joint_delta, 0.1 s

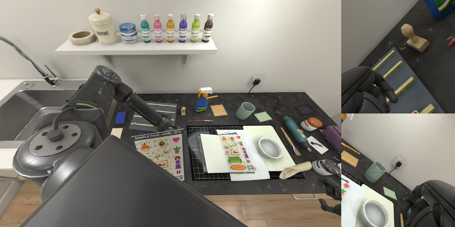R joints -50 52 41 130 70 -40 -9, 378 -379 234, 28 9 -96, 91 28 30, 22, tips 14 15 90, 14 63 92, 6 37 62, -8 34 55, -18 33 50. L joints 74 49 -128 114 15 -69 126, 423 244 47, 0 0 -100, -91 -42 0, 14, tips 14 -21 91, 14 -58 91, 5 -36 62, -9 -33 55, -18 -33 50. Torso joints 796. Base. Head 31 54. Camera 114 37 696, 50 30 -81, 52 -85 0

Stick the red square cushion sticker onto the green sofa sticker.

R500500500500500500500501t500500500i500500500m500500500r500500500l500500500 L443485527449473518503501t500500500i501500500m500500500r500500500l500500500 B500500500 E500500
